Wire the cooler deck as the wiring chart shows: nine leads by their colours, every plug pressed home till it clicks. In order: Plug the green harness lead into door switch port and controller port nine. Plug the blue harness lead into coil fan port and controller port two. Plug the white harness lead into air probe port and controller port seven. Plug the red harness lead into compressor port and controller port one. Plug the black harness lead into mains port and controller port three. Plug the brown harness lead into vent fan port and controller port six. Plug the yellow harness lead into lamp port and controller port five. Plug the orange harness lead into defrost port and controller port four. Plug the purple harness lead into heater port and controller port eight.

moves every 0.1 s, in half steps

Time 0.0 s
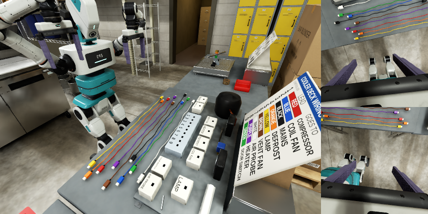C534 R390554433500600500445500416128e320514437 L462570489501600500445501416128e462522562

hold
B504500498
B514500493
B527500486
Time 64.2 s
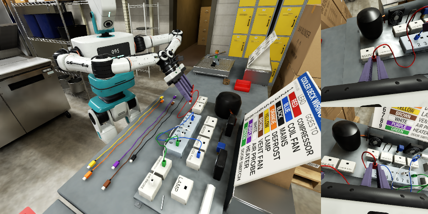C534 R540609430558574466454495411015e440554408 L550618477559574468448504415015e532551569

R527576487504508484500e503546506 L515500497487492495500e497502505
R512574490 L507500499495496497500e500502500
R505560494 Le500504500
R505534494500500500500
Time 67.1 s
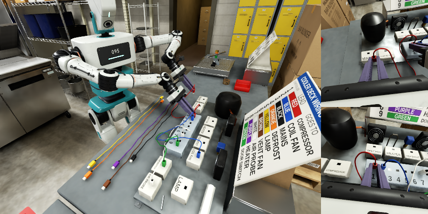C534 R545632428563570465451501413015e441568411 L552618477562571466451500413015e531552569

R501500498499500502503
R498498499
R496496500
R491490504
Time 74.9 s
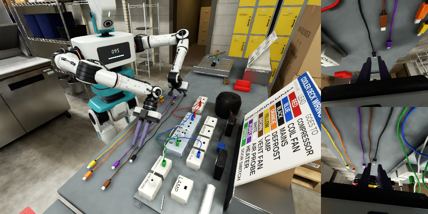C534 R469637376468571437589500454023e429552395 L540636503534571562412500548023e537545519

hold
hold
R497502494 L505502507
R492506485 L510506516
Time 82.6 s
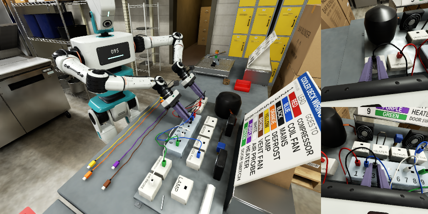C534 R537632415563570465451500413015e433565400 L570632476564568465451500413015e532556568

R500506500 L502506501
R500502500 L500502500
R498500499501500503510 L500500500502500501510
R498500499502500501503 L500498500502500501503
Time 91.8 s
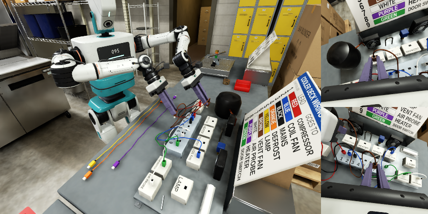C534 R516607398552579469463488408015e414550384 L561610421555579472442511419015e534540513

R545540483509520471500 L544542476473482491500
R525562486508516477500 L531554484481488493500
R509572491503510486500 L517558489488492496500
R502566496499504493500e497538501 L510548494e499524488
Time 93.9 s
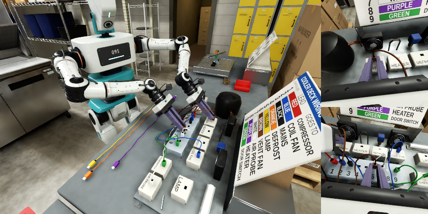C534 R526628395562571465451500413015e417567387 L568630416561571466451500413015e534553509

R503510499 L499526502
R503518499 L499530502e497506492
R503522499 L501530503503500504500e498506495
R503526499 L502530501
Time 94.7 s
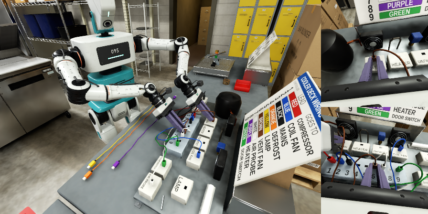C534 R526632395563569465451500413015e418570388 L568632416562570465451500413015e534555508

hold
hold
R500514500 L500516500
R500506500 L500508500
R500502500503500504500 L500504500
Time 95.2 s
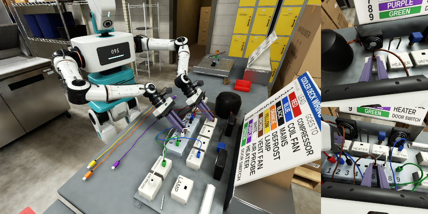C534 R526632395562570465451500413015e418569388 L568632416562571466451500413015e534554508

R500500500502500501510 L501502503501500503510
R500500500502500501503 L501500503501500503503
R500498500 L499500502
R497496501 L496496503
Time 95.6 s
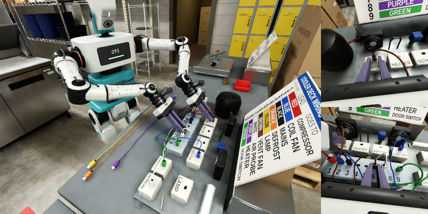C534 R526632395562571466451501413015e417569387 L568632417561572466451500413025e534554508

R491488504 L491488504
R477474513499498502500 L478474511503502499500
R465460520499496506500 L463458519506504501500
R455452522496490516500e487452486 L453446525515510506500e501452519
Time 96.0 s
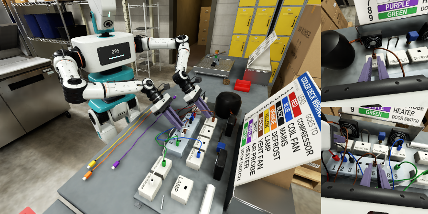C534 R522627397561572467452499412018e415566385 L563627419560573467450502413018e535551511

R451448524492484523500e490440488 L449438530523516508500e498440517
R446452521491480529500e491440491 L444436530528520508500
R441458519491478531505e488444494 L441436530531522509505e495468504
R433466512491478531500 L442436533531522509500e491454509
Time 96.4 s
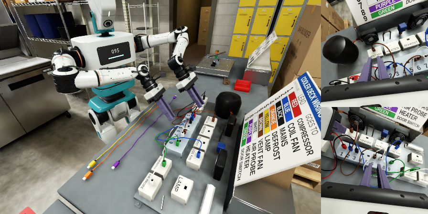C534 R510616402551580470467486407018e412553383 L552613425552581473438515423018e534540514

R427476507492478532500 L440442537531524509500e485442503
R423484501492478532500 L438442537531524509500e486450502
R421492495492478532500 L435450543533522510500
R421498491492478532500 L435458547533522510500
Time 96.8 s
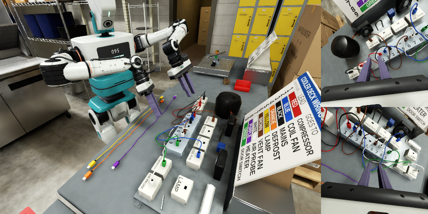C534 R494612403537589472487475404023e406546381 L539601434543589485425526439023e532529515

R421500491491476534500 L431466550533522510500
R421504491490476533500 L430478556531522509500
R422506489491478531500 L431488559531522509500e488478496
R422506489492480532500 L434496562531522509500
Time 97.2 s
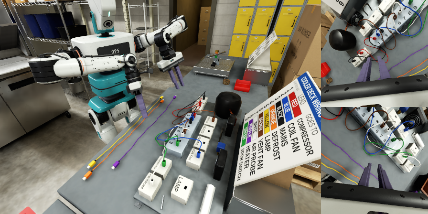C534 R477613401520593470511468406023e401543379 L524595446536593499414532460023e530525515

R422508486492480532500 L433502564533522510500
R422508484491478531500 L433510564533524510500
R423510483491478531500e481486497 L435516563533524510500
R425512484491478531500 L437520564531522509500
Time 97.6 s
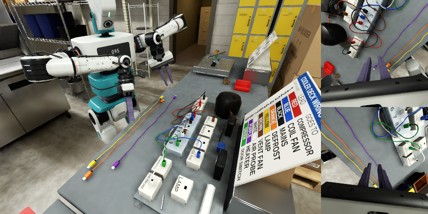C534 R460615398504594466534467412023e396540378 L510597460531594515407533483023e528524513

R427512480491478531500 L439524565531522509500e492502476
R426516477492478532500 L441530566531522509500e492506471
R428518474492478532500 L445534566531522509500e492516467
R432522471491478531500 L451542565531522509500e494524463
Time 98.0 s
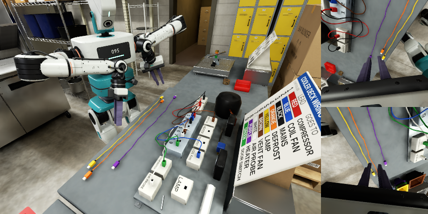C534 R446617393490591461553471420023e392540377 L498602472529591530404529504023e527525507

R437524465491478531500 L457548561531522509500
R443530457491478531500 L469558556531520509500
R451536452491478531500 L481568549531520509500
R460540447491480531500 L497578541530522511500
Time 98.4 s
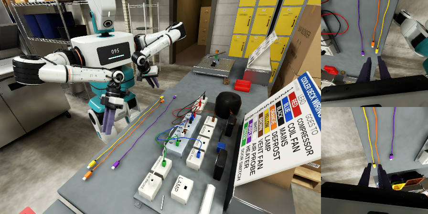C534 R432623385478585452571481433023e390543376 L490614485530584546405520525023e526534498

R468542445491480529500 L508582536530522511500
R471546447491478529500 L516578535528522510500
R473544452491478527500e517516502 L517570532525520508500
R482532466494484520500 L514550525518514505500e496534487
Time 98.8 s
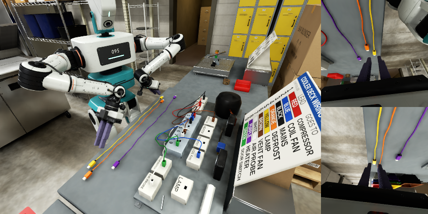C534 R424634372467574441585496448023e392547376 L493633494533573560411503545023e526549492

R490518479496492512500 L510528519510510503500
R495508493
R498502499500498500500 L501504503
R500500500 L501500498500500500500
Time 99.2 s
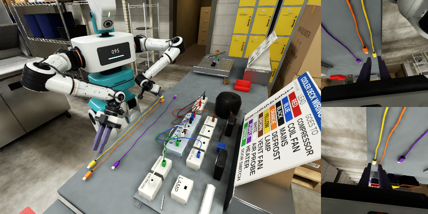C534 R423637370466571439587500451023e393548376 L494637497535571562413500549023e525551491

hold
hold
R497502494 L503502506
R490506484 L507506517
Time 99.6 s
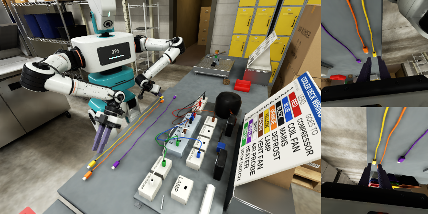C534 R423637369466571439587500451023e393548376 L495637497535570562413500549023e525551492

R482514470 L516516531
R477524461 L522526541500498500500
R481534467 L516534533
R488538480 L509536518
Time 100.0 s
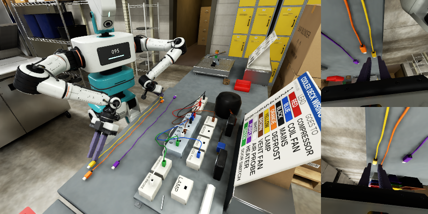C534 R419641363466571439587500451023e388550375 L498641504534570562412500548023e529554497

R496530491 L505528507
R499518497 L502518501
R502508501
L500502500
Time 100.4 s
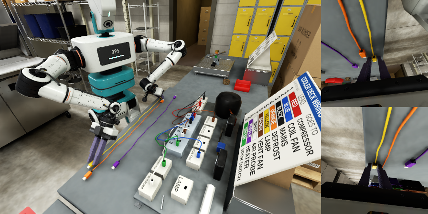C534 R418646361466571439587500451023e388553375 L499646505534570562412500548023e529557497

hold
R500500500500500500477 L500500500500500500477
hold
hold
hold
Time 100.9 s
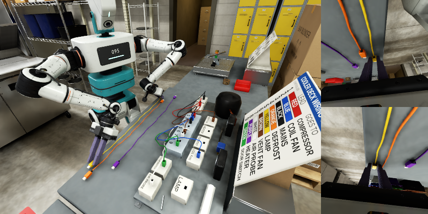C534 R418647361466571439587500451023e388553375 L499646505534570562412500548015e529557497

hold
hold
hold
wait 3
R501494503501502498500 L500494500498498499500
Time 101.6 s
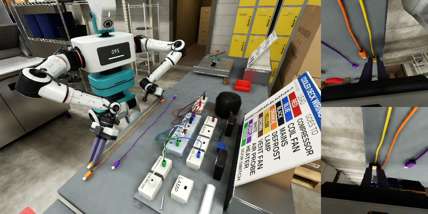C534 R418647361466571439587500451015e388553375 L499646505534570562412500548015e529557497

R503484504501504494500 L499484497495496497500
R504464505503510486500 L496464491487490495500
R510444507507516479500 L495444484479484493500
R519432507508520475500 L498432470472480492500
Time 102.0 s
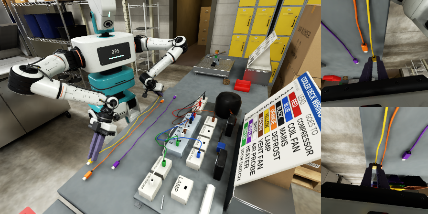C534 R419639362469576443583493445015e382548374 L498639503532576557409507542015e531550501

R528428503508522472500e458462503 L500432457471478491500
R539434493509524471500e464464504 L504440445472478492500
R550440486509524469500 L508448437472478492500
R558448483509522471500 L511454431471478491500e494456515
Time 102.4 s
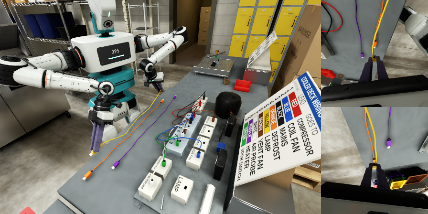C534 R427625361478586453569480431015e374541375 L499625492528585544405520523015e532539508

R562452480507522470500 L513458428469476491500
R564456477507522470500 L514462426469478491500
R567458476509522469500 L513466423471478491500
R570464478509522469500 L514468422471478491500
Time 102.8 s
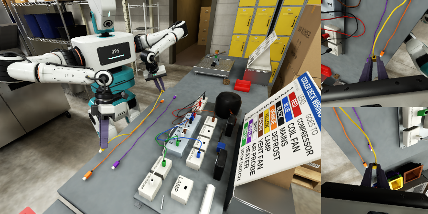C534 R441615357491592462551471419015e374539375 L501617476528592529404529501015e530532509

R571468476507522470500 L514468422470478489500
R573474477507522470500 L516472422469478491500
R575480478508520468500e520498501 L516476421469478491500
R576486476508520468500 L517478419469478491500e487484486
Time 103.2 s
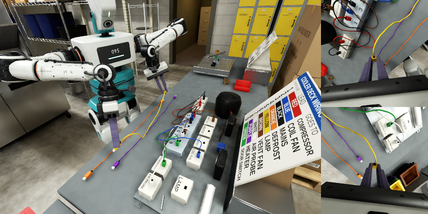C534 R455609352504594467532468411015e378539376 L504611461530594515408533480015e528528508

R577488477508522468500 L516480418469478491500e485486481
R576494474508522468500 L516486418469478491500e488492480
R578498475508522468500 L518490417469480491500e488498476
R576502474507522470500 L520492418469480491500e485500472
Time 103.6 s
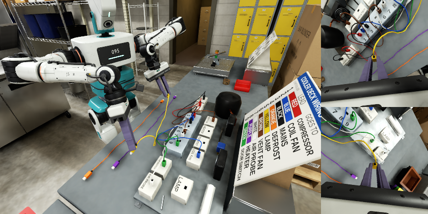C534 R474607346523593471506469405015e384541376 L508607440537593497416532455015e525526503

R576502472507522470500 L518496417469478491500
R575502469508522468500 L520500418469478491500
R574502466508522468500 L522500419469478491500
R575502465508522468500 L525500421468478492500
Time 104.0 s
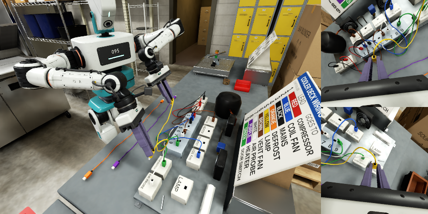C534 R488608341537589472486476404015e391546376 L512606425544589485426526438015e522528495

R573504464508522468500 L532502422469478491500e484514469
R571508463507522470500 L540504428469478491500e485514472
R570512460507522470500 L547506436469480491500e492518480
R567522463507522470500 L550522452469480491500e498526483
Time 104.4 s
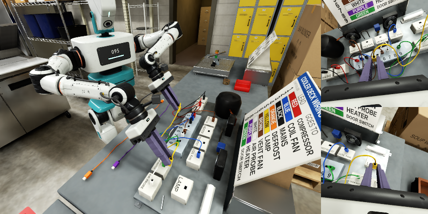C534 R506609331553579470463489408015e400552378 L521607407554580472441512420015e519532489

R560534468507520470500 L546540468471480491500
R544552476505516478500 L527560483479486493500
R529564483501510485500 L512572495487492495500
R518560491499504493500 L505566498493496496500
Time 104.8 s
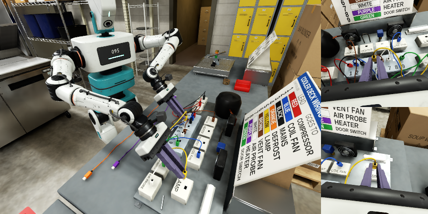C534 R516619326562571466452500413015e407562381 L527619402561572466451501413015e519541486

R507548495 L508548497e497526489
R503526499 L509526496
R500510500 L510508494
L508502497
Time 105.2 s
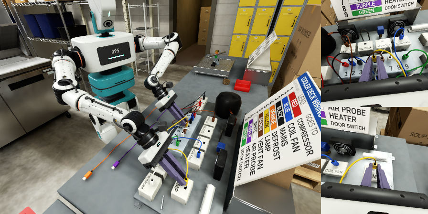C534 R517626325562570465451500413015e409566382 L529625401562571466451500413015e518545484

hold
hold
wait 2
R502504501 L499504502
R503510499 L499510502501500503500
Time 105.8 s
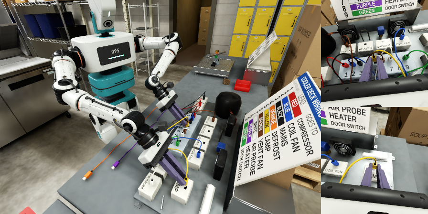C534 R517626325562571466451500413015e410566382 L530626401562571466451500413015e519545484

R503518499 L499518502
R501522498 L500522500
R498524499 L500524500
R500522500 L500522500
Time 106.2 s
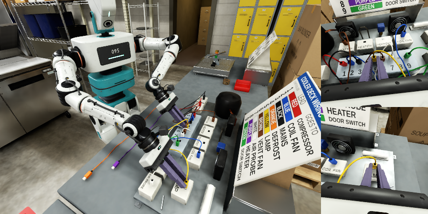C534 R518630325562570466451500413015e411568384 L530630401561571466451500413015e519547484

R500526500 L500526500
R500532500 L500530500
R500530500 L500530500
R500532500 L500532500
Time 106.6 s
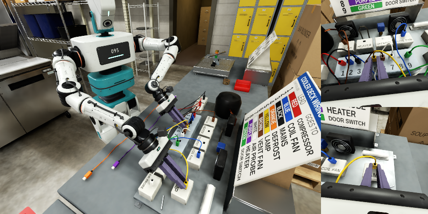C534 R517631325563569465451500413015e411570384 L529631401562570465451500413015e518550483

R500530500503500504500
hold
hold
R500514500e504494500 L500516500
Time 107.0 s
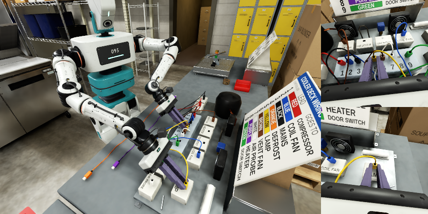C534 R517632325563569465451501413015e411571384 L529632401562570465451500413015e518550483

R500506500 L500508500e498492499
R500502500 L500504500
R500500500501500503510 L500500500503500504510
R500500500500500500503 L500500500502500501503
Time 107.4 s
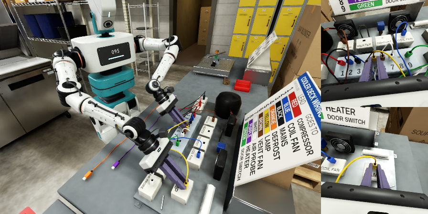C534 R518632325562570466451500413015e411569384 L530632401561572466451500413015e518548483

R500498500500500500500
R497496501 L496496503
R493490505 L491490504
R478476511499498502500 L480476512504500502500
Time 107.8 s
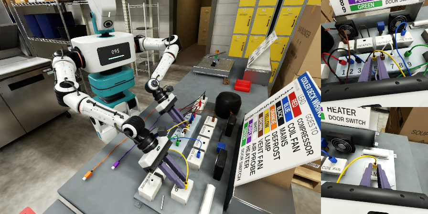C534 R516631326562570466451500413018e409568383 L528630402561572466451501413018e518548483

R463458519499496506500 L466462518507504504500
R451448524496490516500 L459452522513510505500
R449442530494484524500e460442481 L458452523521516507500
R448442531492478528500 L459454526528520508500
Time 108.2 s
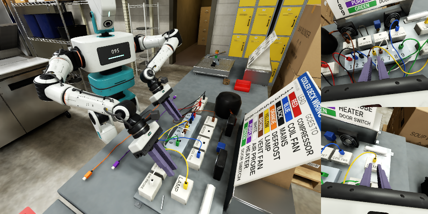C534 R506619331556576468460491409018e399558377 L519620407555578470443509418018e519540486

R446442530493478530505 L457460530531522509505
R444442530492478532500 L457468539531522509500e498466512
R445442532492476532500 L461474545531522509500e498470512
R440446532492476532500 L463484550531522509500e503480515
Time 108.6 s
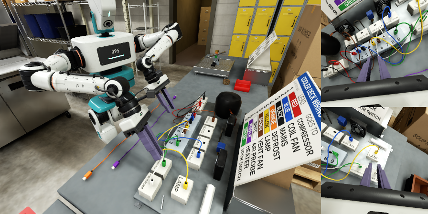C534 R494606338543585471479478405023e393548376 L511613415546587481429522433023e519532488

R438448533492476532500 L461492554531522509500e503488511
R434454531491478534500 L464496556531522509500e505490512
R431460534491478534500 L466498557531522509500e503492508
R428470535492478532500 L467502559531522509500
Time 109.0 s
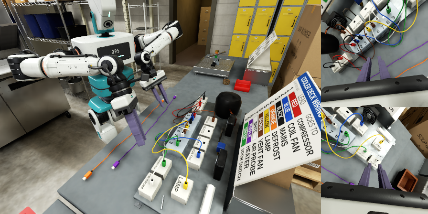C534 R480597345527592470501469405023e388539377 L503613428537593494418530452023e519530491

R424480533494476533500 L467504559529522509500
R423492532494476533500e476474503 L469506560531522509500
R420500533492478532500 L469506560531522509500
R418506532492478532500 L470508559531522509500
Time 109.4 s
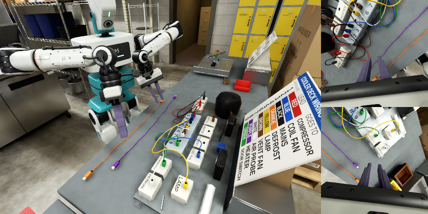C534 R463595352511594468524466409023e381534377 L496614441531594510409533474023e520531491

R419514530492478532500 L471510559531522509500
R421522526492478532500 L475512561531522509500
R423526527491478534500e481494501 L477512562530522507500
R424530526491478534500e481496501 L477516562530522507500
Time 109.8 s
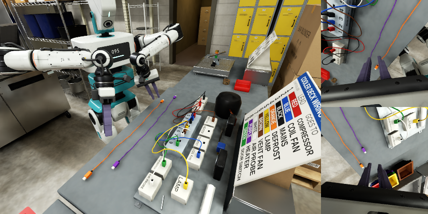C534 R446600358495592461547468418023e375533377 L490616454529592526405530498023e520533490

R424536524492478532500e482504500 L479520561531520509500e497514489
R429544519494478533500e488512496 L487522561531520509500
R435552516494478533500e497512496 L495526558531522509500
R448562509492478532500e512516495 L503534556531522509500
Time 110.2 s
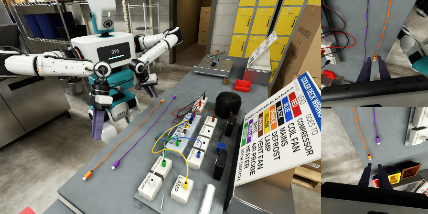C534 R431610362480587454567477429023e372535377 L488622467528586542404522520023e520537488

R461570502491478531500e526522493 L512538551529522509500
R474578493491478529500e541526494 L518542548529522509500
R484582487491478529500 L522544545531522509500
R488580480491480529500 L523544542529522509500
